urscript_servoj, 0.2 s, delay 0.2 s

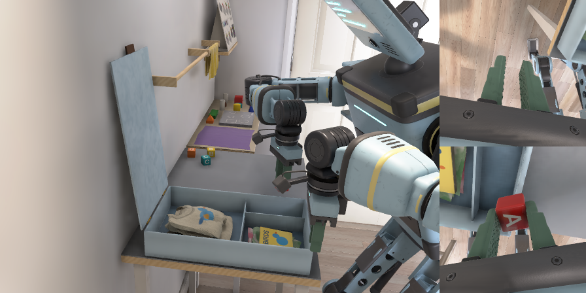R joints 107 29 -86 129 -95 94 89, 342 -83 134, 0 -1 -100, 17 -99 0, 31. L joints 120 65 -91 131 -86 91 -129, 375 270 179, 0 0 -100, -27 -96 0, 18. Torso joints 428. Base. Camera 663 890 648, -13 -92 -38, -99 12 4
servoj([1.8610, 0.5140, -1.5080, 2.2450, -1.6624, 1.6457, 1.5535]) # right
rq_move(183) # right
servoj([2.0938, 1.1274, -1.5935, 2.2925, -1.4966, 1.5939, -2.2487]) # left
rq_move(213) # left
set_torso([0.428])
set_base([0.000, 0.000, 0.0000])

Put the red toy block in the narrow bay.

servoj([1.8422, 0.4259, -1.5197, 2.2572, -1.6877, 1.6496, 1.9423]) # right
rq_move(205) # right
servoj([2.0954, 1.1276, -1.5923, 2.2928, -1.4952, 1.5945, -2.2487]) # left
set_base([0.000, 0.000, -0.0001])
